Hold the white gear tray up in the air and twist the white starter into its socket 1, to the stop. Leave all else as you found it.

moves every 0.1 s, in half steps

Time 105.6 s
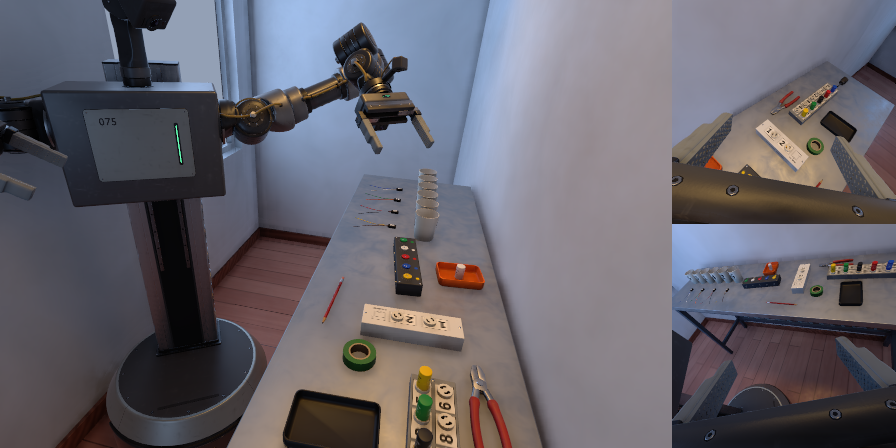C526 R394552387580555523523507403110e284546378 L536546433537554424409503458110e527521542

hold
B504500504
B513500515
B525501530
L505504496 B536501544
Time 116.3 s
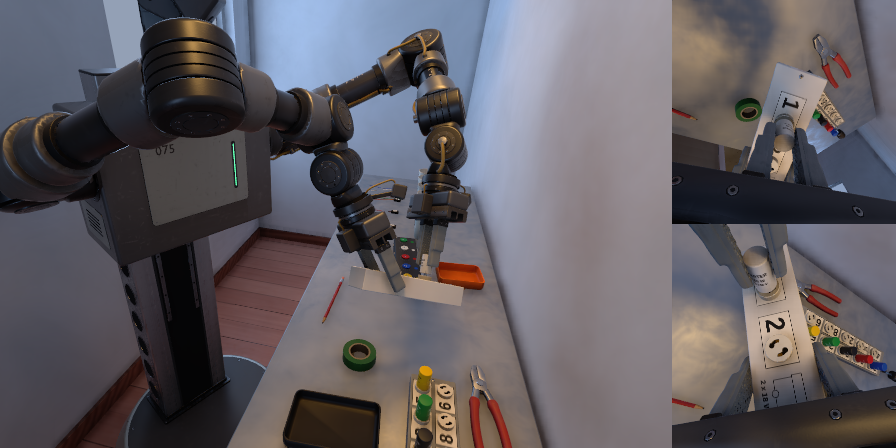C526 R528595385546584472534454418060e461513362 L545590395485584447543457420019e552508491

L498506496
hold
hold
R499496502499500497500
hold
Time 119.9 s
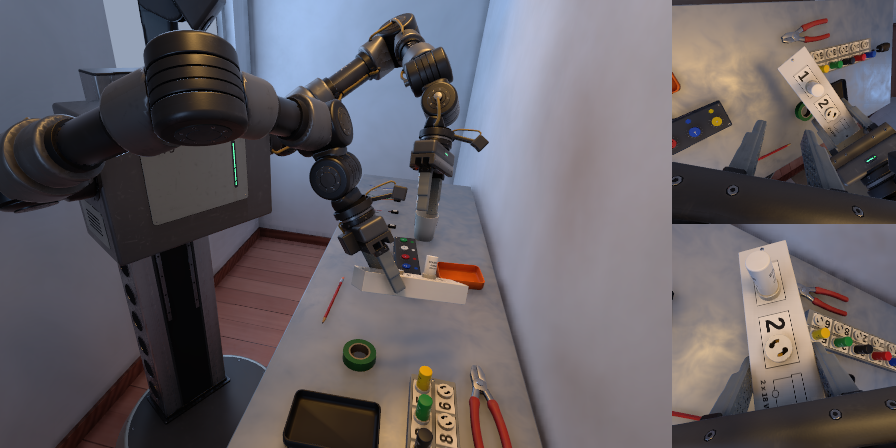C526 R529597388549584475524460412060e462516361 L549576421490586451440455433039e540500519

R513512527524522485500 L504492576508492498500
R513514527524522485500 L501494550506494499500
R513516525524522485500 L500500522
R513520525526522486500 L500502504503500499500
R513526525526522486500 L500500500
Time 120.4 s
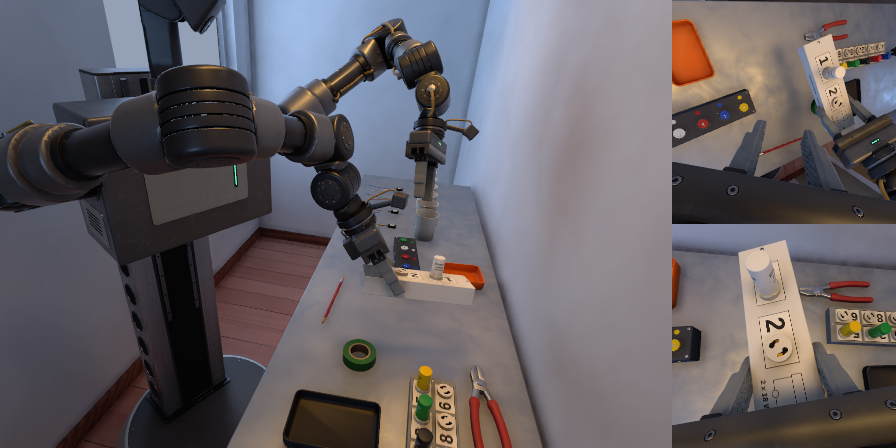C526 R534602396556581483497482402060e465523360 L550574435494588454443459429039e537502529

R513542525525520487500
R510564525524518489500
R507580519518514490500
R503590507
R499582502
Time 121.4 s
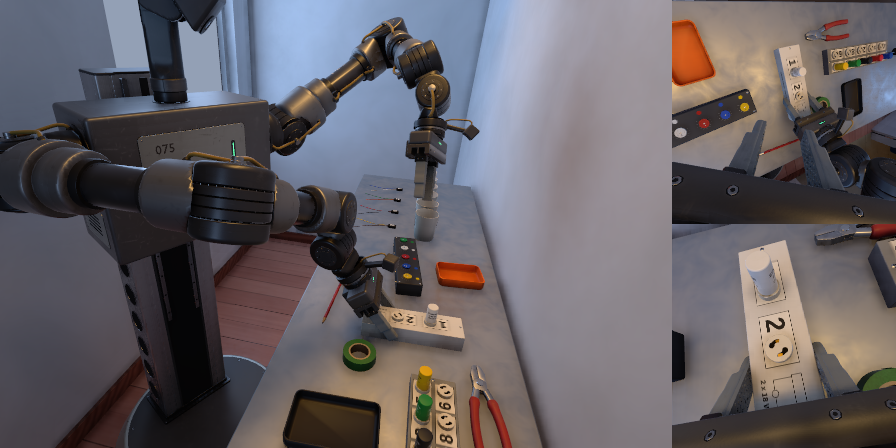C526 R536631401561579489482500402060e470547359 L550574436494589454443459428039e536502528

hold
R500500500500502500522
hold
hold
hold
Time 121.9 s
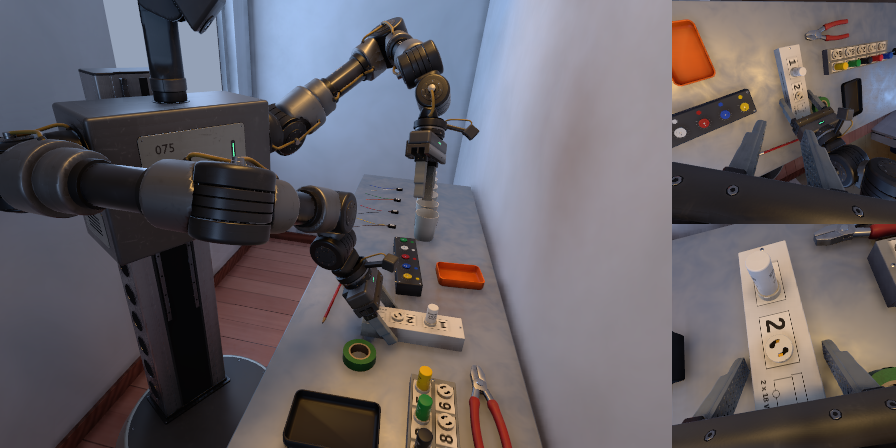C526 R536632401561579489481500402082e470548360 L550574436494589454443459428039e536502528

R497496501
R493476500
R487454501
R479436503
R471426505
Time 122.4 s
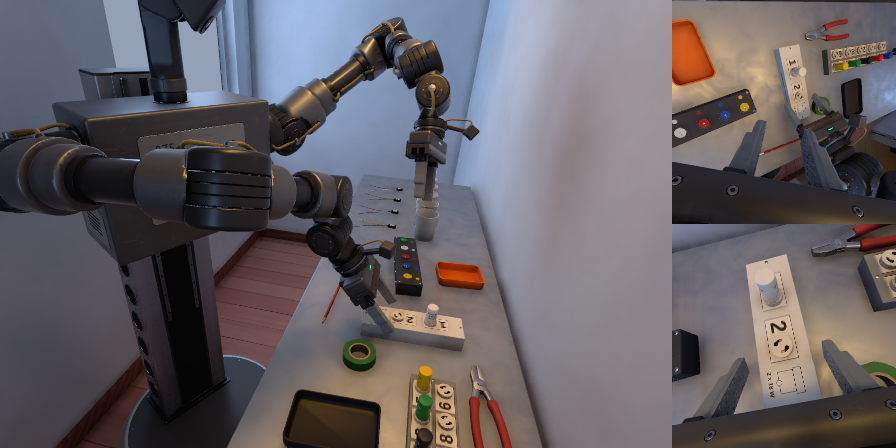C526 R534623401561579489481500402082e469541359 L550574435494589454443459428039e536502528

R466426505
R466430505
R471444505501500503500
R478458505
R489478502
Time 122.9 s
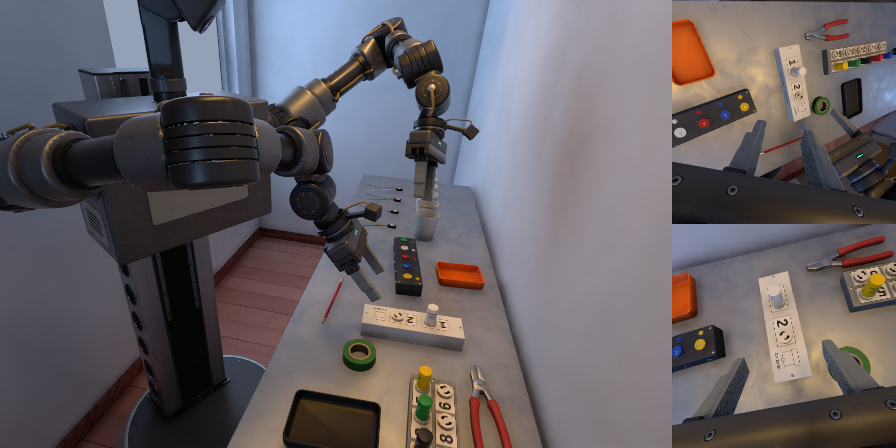C526 R526606403560579489482500402082e466528358 L549574435494589454443459428039e536502528

hold
hold
hold
hold
hold
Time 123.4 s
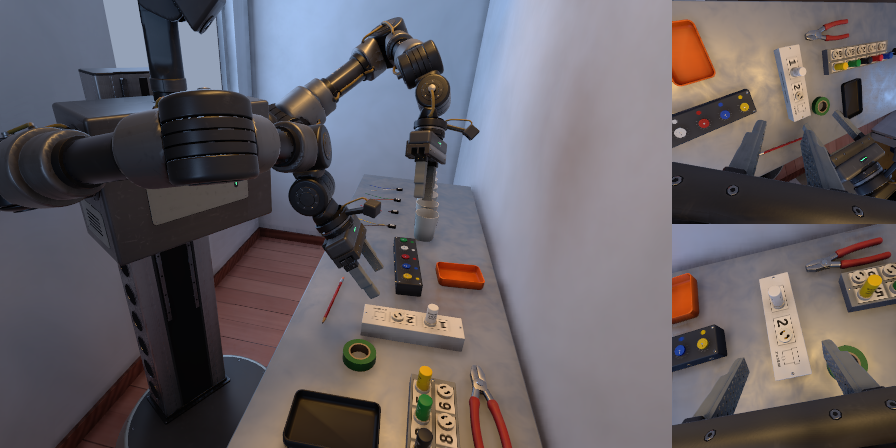C526 R525605403560579489482500402082e466528358 L550574435494589454443459428039e536502528

hold
hold
hold
hold
hold
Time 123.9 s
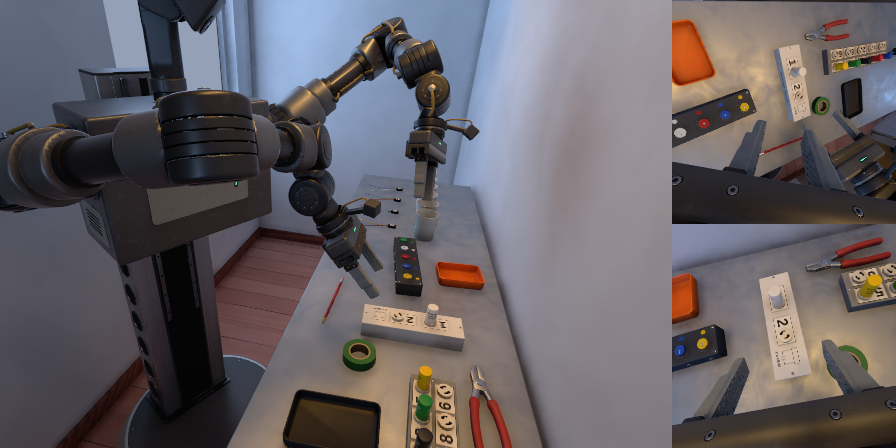C526 R525605403560579489482500402082e466528358 L550574435494589454443459428039e536502528

done
